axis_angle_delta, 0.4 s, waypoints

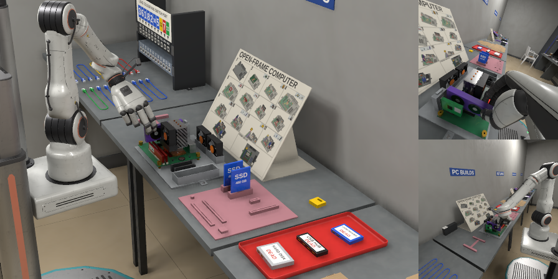R 401 68 904, 32 -11 -94, -13 -99 7, 11, tips 22 50 176, 33 83 178, 8 82 177, -15 61 79, -31 59 72. Base. Camera -630 -1909 1888, 50 76 -42, 84 -55 0

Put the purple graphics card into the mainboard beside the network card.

position: 0.1 0.1 -0.5; rotation: 0.32 -0.47 0.83 1.6; gripper: 0.1; thumb: 0.6 4.1 -1.8; index: -0.4 -2.1 -0.8; middle: -0.1 -1.9 -1.0; ring: 0.0 0.0 0.0; little: 0.1 0.0 0.0
base: 0.0 0.0 0.0
